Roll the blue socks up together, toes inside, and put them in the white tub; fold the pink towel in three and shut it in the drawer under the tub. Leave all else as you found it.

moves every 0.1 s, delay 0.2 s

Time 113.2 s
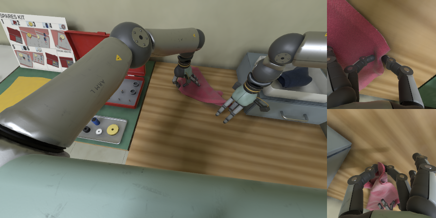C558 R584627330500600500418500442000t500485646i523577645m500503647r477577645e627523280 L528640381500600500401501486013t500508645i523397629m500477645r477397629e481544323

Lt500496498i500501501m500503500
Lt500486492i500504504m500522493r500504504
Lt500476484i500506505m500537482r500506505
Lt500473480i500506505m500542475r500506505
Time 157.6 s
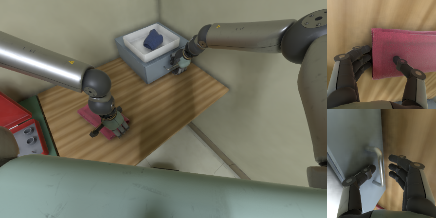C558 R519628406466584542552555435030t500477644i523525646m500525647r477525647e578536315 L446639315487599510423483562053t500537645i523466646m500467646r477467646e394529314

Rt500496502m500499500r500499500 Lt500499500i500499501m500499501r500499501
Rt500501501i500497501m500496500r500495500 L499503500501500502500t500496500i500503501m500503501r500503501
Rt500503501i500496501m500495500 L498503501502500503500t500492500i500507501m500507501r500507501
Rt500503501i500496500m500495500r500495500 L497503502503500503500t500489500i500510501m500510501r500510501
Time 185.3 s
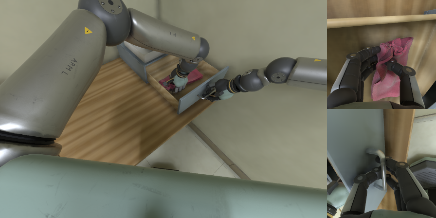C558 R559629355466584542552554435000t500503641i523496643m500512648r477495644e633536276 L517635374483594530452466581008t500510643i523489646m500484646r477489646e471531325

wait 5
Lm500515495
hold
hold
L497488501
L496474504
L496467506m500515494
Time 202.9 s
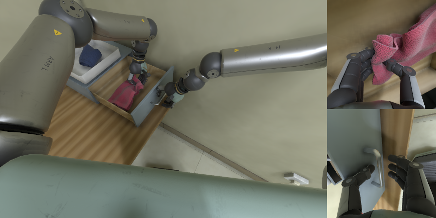C558 R502628347454584528571554456032t500475645i523524646m500524647r477523647e599535307 L464635379478596484421472445006t500508641i523493643m500484646r477492644e446535330

L497501497499500501500t500490496i500502500m500512497r500504499
Lt500493497i500501500m500510497r500503499
Lt500495498i500500501m500509498r500502500
Rt500498501 Lt500496499m500508498r500501500
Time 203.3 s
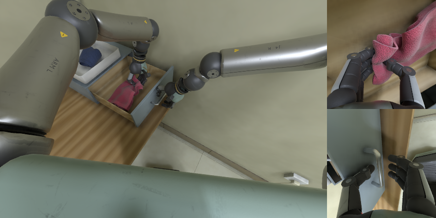C558 R502628347454584528571554456032t500474645i523524646m500524647r477523647e599535307 L463635379475595483422470445007t500509641i523492644m500484646r477491644e449536330

Lt500495501i500499502m500499500r500499502
Lt500493500m500516495
Lt500493499m500516494
Rt500498500
Lm500516494
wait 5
L500493499505495494500
L503485502511489487500e446478496
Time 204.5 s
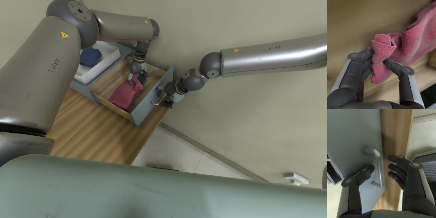C558 R502628347454584528571554456033t500474645i523524646m500524647r477523647e599535307 L463635379475595482422469445007t500509644i523489647m500484647r477489647e449536330

L506482506515486483500
L510484508517485483500
L512490510517484485500
L513495511517484486500
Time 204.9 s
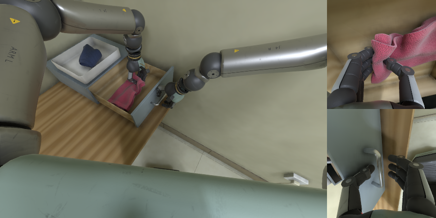C558 R502629347454584529571554456032t500475645i523524646m500524647r477523647e600535307 L466630381495600496429494430007t500510644i523490647m500485647r477488647e431530328

L511501509515487487500
L508505507513491490500
L507510505511494492500
L506511504510496493500
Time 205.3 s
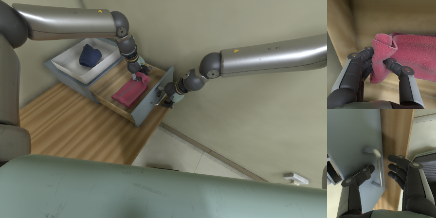C558 R502629347454584528571554456032t500475645i523524646m500524647r477523647e600535307 L472629387514596523448526419006t500509644i523490647m500485647r477488647e409533323

L503507501507497496500
L501501500
Rt500497501 Lm500515494
hold
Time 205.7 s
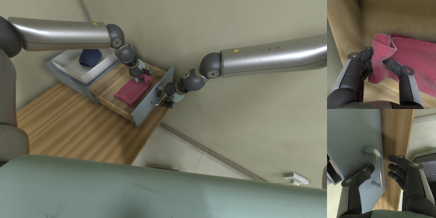C558 R502629347454584528571554456032t500475645i523524646m500524647r477523647e600535307 L473632388518593533454537419006t500509644i523490647m500485647r477488647e405537322

L500500499
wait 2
L500500500
hold
Rt500497501
hold
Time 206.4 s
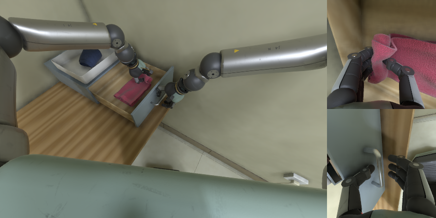C558 R502629347454584528571554456032t500475645i523524646m500524647r477523647e600535307 L473633389518593533454537419006t500509644i523490647m500485647r477488647e405537322

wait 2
Lt500505501i500498500m500503499r500500499
Lt500510501i500494500m500500499r500496499
Lt500514501i500489500m500496499r500491499
Lt500517501i500487500m500492499r500487500
Lt500520500i500489500m500487499r500488500
Lt500519500i500493500m500490500
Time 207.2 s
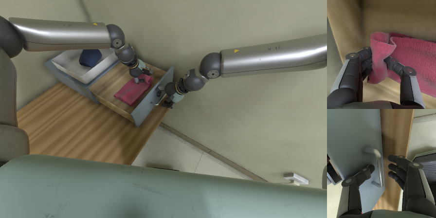C558 R502629347454584528571554456032t500475645i523524646m500524647r477523647e600535307 L473633389518593533454537419015t500516644i523484647m500484647r477485646e405537322

Lt500517500m500495500
Lt500514500
Lt500509501i500501500
L500501499t500493499i500506498m500504499r500505499
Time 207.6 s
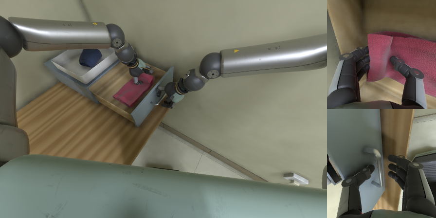C558 R502629347454584528571554456032t500474645i523524646m500524647r477523647e600535307 L473632389518593533454538419040t500530644i523474647m500473646r477473646e405537322

L501500501t500480496i500511497m500510498r500510498
L502499503t500469490i500516495m500515496r500516496
L503497503t500475491m500513496
L503492502t500487497i500508499m500508499
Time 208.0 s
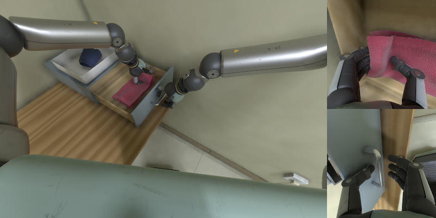C558 R502629347454584528571554456032t500474645i523524646m500524647r477523647e600535307 L473632389518593533454537419033t500527642i523479645m500476646r477477646e406537322

L501486501t500500503i500502501m500503501r500503501e503491500
L498474496t500506505i500499503m500501502r500499502
L494461490500501500500t500507504r500499502
L487460480499506502500t500506504
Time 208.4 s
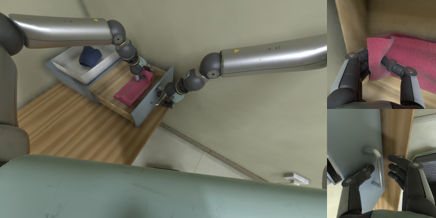C558 R502629347454584528571554456032t500475645i523524646m500524647r477523647e600535307 L474628390518593533454537419005t500508639i523490643m500486645r477488644e406533322

L481465471498511505500t500505503m500500501r500499501
L478470466498514506500i500499501m500499501e480479481
L477471464498515506500t500503501
L475475463498514507500t500504501i500494501m500497500r500496501
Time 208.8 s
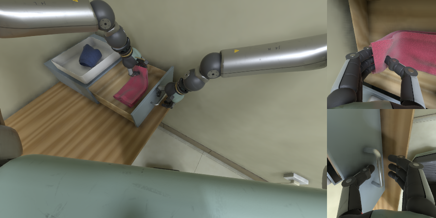C558 R502629347454584528571554456032t500475645i523524646m500524647r477523647e600535307 L468612381518594530444534425012t500515643i523488645m500486646r477487645e396524314

L474478462497514507500t500507501i500491501m500494501r500493501
L472481461496515506500t500509501i500489501m500491501r500490501
L471486462496515506500t500510501i500489500m500490501r500490501e480494477
L469491462495515506500i500493500r500493500e481496477
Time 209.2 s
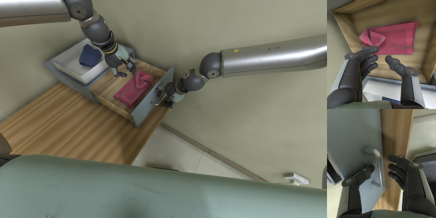C558 R502629347454584528571554456032t500475645i523524646m500524647r477523647e600535307 L457601365514596523426526438020t500520644i523482647m500482646r477482646e385519303

L468494462494514506500e481499477
L467498461494514506500e482499476
L467499461494515506500r500499500e482500475
L467499461494515506500e483504476
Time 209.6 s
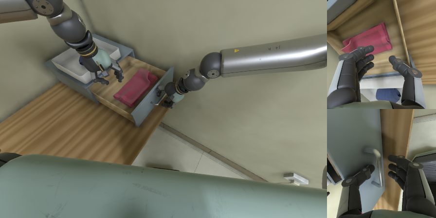C558 R502628347454584528571554456032t500475645i523524646m500524647r477523647e600535307 L443597348510598514412516455036t500528645i523474647m500474647r477474647e376518292

L467500461494514506500e483505475
L468500462494514505500e487498473
L470500464494514505500e491488471
Rt500496501 L479499475496509504500e496489481
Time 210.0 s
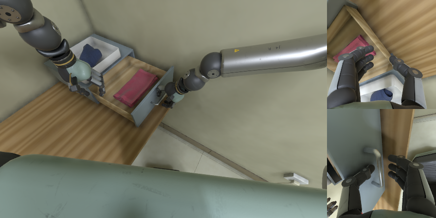C558 R502629347454584528571554456032t500475645i523524646m500524647r477523647e600535307 L428598331504600505403505475037t500528645i523473647m500473647r477473647e368520279

L492499489e501493494
L500500498499501501500e502496502
Le502497503
hold
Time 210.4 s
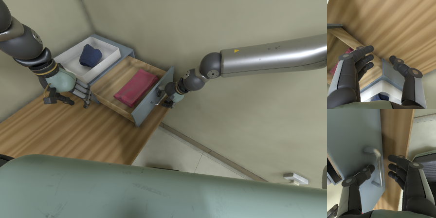C558 R502629348454584529571554456032t500475645i523524646m500524647r477523647e600535308 L420598323501600501401501485037t500528645i523473647m500473647r477473647e366518274

L500499499
Rt500499500i500499500m500499500r500499500
Rt500504500i500496500m500495500r500495500
Rt500505500
Ri500496500m500495500r500495500
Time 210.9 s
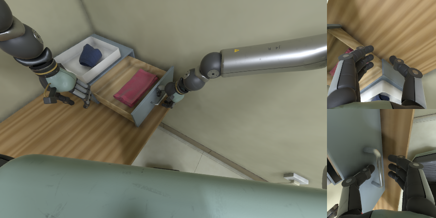C558 R502628348454584528571554456031t500475645i523523646m500524647r477523647e600535307 L420598323500600500401500486037t500528645i523473647m500473647r477473647e367518274

Rt500505500i500496500m500495500r500495500
Rt500505500i500496500m500495500r500495500
Rt500505500i500496500m500495500r500495500
Rt500505500i500496500m500495500r500495500
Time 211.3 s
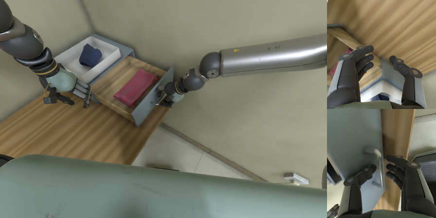C558 R502629348454584528572554456021t500480645i523519646m500518647r477518647e600535307 L420598323500600500401500486037t500528645i523473647m500473647r477473647e367517274

Rt500505500i500496500m500495500r500495500
Rt500505500i500495500m500495500r500495500
Rt500505500i500495500m500495500r500495500
Rt500505500i500495500m500495500r500495500
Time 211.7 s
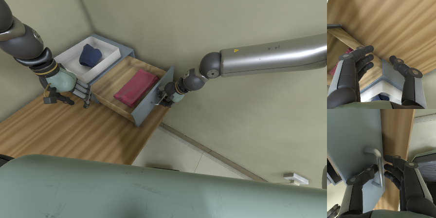C558 R502629348454584528572554456010t500485645i523514646m500513647r477512647e600535307 L420598323500600500401500486037t500528645i523473647m500473647r477473647e367517274

Rt500505500i500495500m500495500r500495500
Rt500500499i500495500m500496500
Rt500499500i500495500
Rt500507497i500498499m500497498r500497498
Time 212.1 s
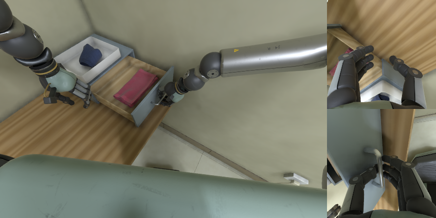C558 R502628348454584528572554456000t500490645i523509647m500507647r477506647e600535307 L420598323500600500401500486037t500528645i523473647m500473647r477473647e367517274

Rt500518492i500494497m500492496r500492496
Rt500528484i500489494m500486493r500487493
Rt500530480i500488493m500484491r500487493
Rt500529481i500490495m500482491r500488494
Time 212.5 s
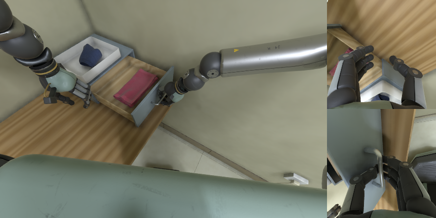C558 R502628348454584528571554456000t500492644i523503645m500505646r477501645e600535307 L420598323500600500401500486037t500528645i523473647m500473647r477473647e367517274

Ri500493496
R500497499
R495497502501500501500
R485497508501500502500
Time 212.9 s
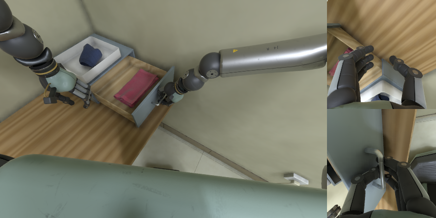C558 R501629348454584528572554456000t500497642i523497642m500508647r477496643e599535308 L420598323500600500401500486037t500528645i523473647m500473647r477473647e367517273

R474496515502501503500t500523484i500495498
R463496521502501504500t500519486i500495498m500475489r500491496
R456496525502500504500t500517488i500494498r500490495
R453496526503500504500i500494497m500474488
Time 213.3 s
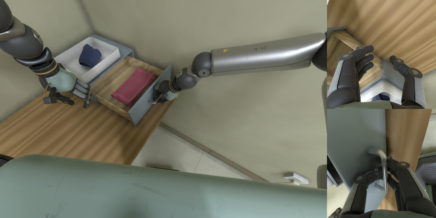C558 R491629354451582530570558457000t500504639i523496641m500512649r477496643e591538312 L420597323500600500401500486037t500528645i523473647m500473647r477473647e366518274

R454495526503500504500t500517487r500491495e462509511
R454494525502500505500m500473488e458507510
R453494525502500505500i500496498e457509508
R453494525503501505500
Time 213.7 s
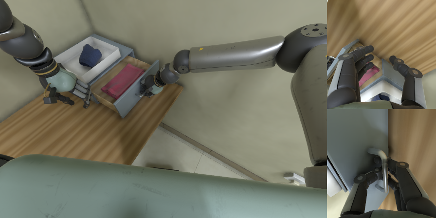C558 R476630363447578533567562459000t500505639i523494640m500512649r477493642e580542315 L420598323500600500401500486037t500528645i523473647m500473647r477473647e367517273

R453494524503501505500r500492496
R456494523503500505500
R459495520503500504500
R466495516502500503500
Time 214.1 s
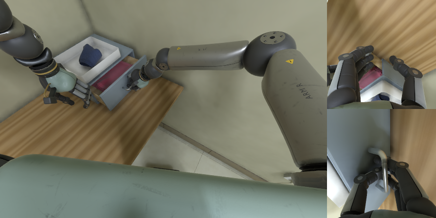C558 R455630376442573536562568462000t500505639i523493640m500512649r477495643e560548318 L420598323500600500401500486037t500528645i523473647m500473647r477473647e367517273

R472495512t500515490i500498499m500475489r500493496
R479495509t500515489m500474488r500493496
R484495506t500512492i500499500m500476490r500494497
R489495503t500506495i500502502m500481492r500497499
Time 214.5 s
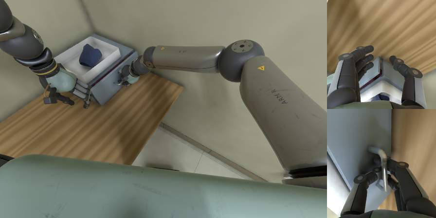C558 R445629383440571536561570463000t500505639i523493641m500512649r477495643e547552317 L420598323500600500401500486037t500528645i523473647m500473647r477473647e367517273

R492496501t500500498i500505503m500484494r500500501
R494496500t500495501i500507503m500488496r500503501
Rt500492503i500508504m500492498r500505503
Ri500506503r500503502
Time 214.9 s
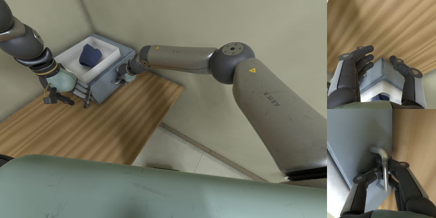C558 R442629384440571537561570463000t500502640i523497643m500511649r477497644e544552316 L420598323500600500401500486037t500528645i523473647m500473647r477473647e367517273

Rt500498501i500502501m500492497r500500501
Rt500499500r500498499
R495499500t500501500i500499499m500491496r500497499
R493499502t500499501r500498499
R492499502
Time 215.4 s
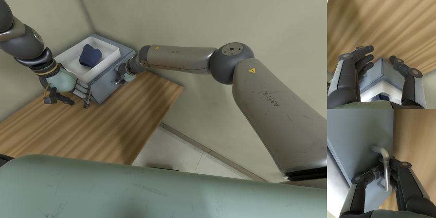C558 R442629384440571537560571463000t500499641i523503646m500509649r477501646e544552316 L420598323500600500401500486037t500528645i523473647m500473647r477473647e367517274

hold
Ri500501500
Rt500499502
hold
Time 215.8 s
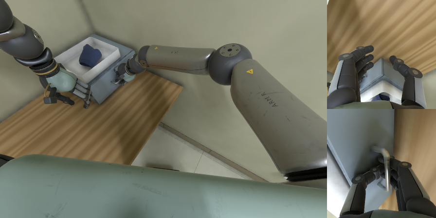C558 R441629385439570537560571463000t500500641i523502645m500510649r477502646e542553317 L420598323500600500401500486037t500528645i523473647m500473647r477473647e366518274

R494499501t500494503i500504501m500495497r500501500
R496500500t500483504i500514502m500505498r500512501
R497500499t500476504i500519501m500513497r500519500
R498499499t500471504i500519500m500515498r500518500
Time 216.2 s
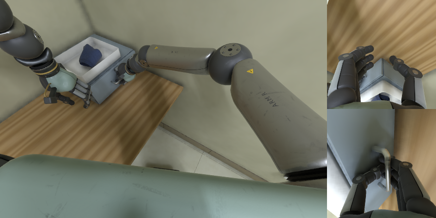C558 R441629385439570537560571463000t500500641i523507646m500512649r477505647e543553317 L420598323500600500401500486037t500528645i523473647m500473647r477473647e367518274

R497497499t500469504i500512500m500511499r500514500
R497495499t500467505
R497494499t500465505
R497494499t500464505
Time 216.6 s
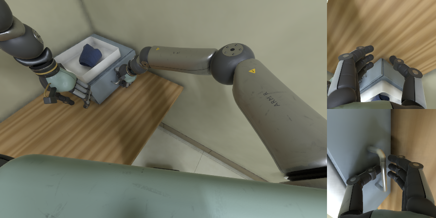C558 R443630384440571537561570463019t500489639i523525646m500525647r477524647e545553317 L420598323500600500401500486037t500528645i523473647m500473647r477473647e367517274

R497493499t500463505
R497492500t500463505
R499490499t500464504
R501486497t500464504
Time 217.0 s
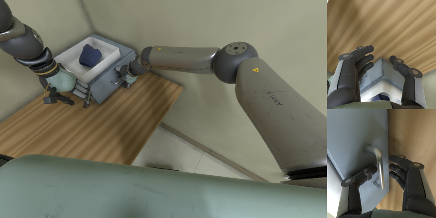C558 R444630383441572537561570462030t500479641i523525647m500526647r477526647e546552317 L420598323500600500401500486037t500528645i523473647m500473647r477473647e367518274

R504482495t500466503
R507479493
R511477490t500475501
R515475486t500483501
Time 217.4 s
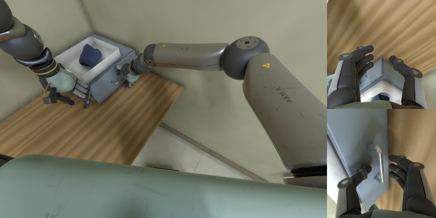C558 R448624380440571537561570463047t500462645i523525647m500526647r477526647e553548318 L420598323500600500401500486037t500528645i523473647m500473647r477473647e367518274

R519473480t500493501
R523471474t500516501
R524469469t500524500
R524468467t500523499e531474493
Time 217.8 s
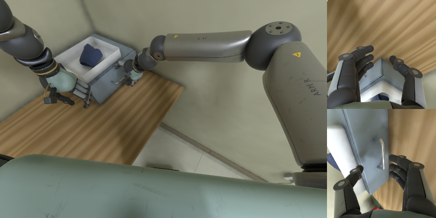C558 R456613372440571537560571463060t500449647i523525647m500526647r477526647e566540317 L420598323500600500401500486037t500528645i523473647m500473647r477473647e367517273

R524467466t500515498
R524468466
R517479477
R507491491500500500500
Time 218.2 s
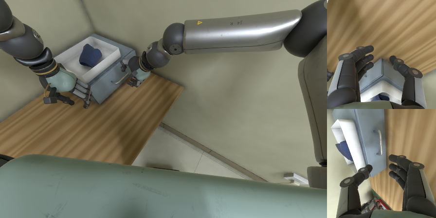C558 R466599358440571537560571463038t500471645i523525647m500526647r477526647e580529314 L420598323500600500401500486037t500528645i523473647m500473647r477473647e367517274

R501499498
hold
hold
hold
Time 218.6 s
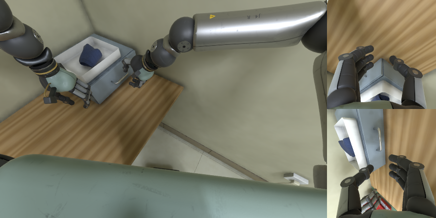C558 R467597355440571537560571463037t500472645i523525647m500526647r477526647e582527313 L420598323500600500401500486037t500528645i523473647m500473647r477473647e367517273

hold
hold
hold
hold
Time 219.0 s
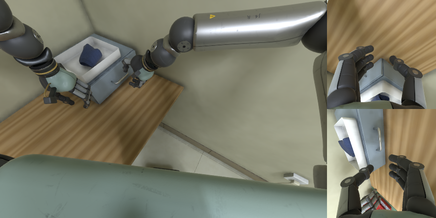C558 R467597356440571537560571463036t500472645i523525647m500526647r477526647e582527313 L420598323500600500401500486037t500528645i523473647m500473647r477473647e367517274

hold
hold
hold
hold
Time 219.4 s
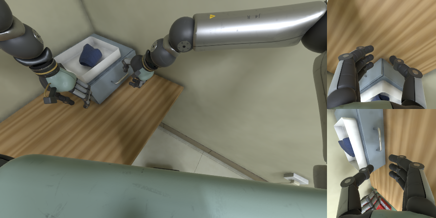C558 R467597356440571537560571463036t500472645i523525647m500526647r477526647e582527313 L420598323500600500401500486037t500528645i523473647m500473647r477473647e367517274

hold
hold
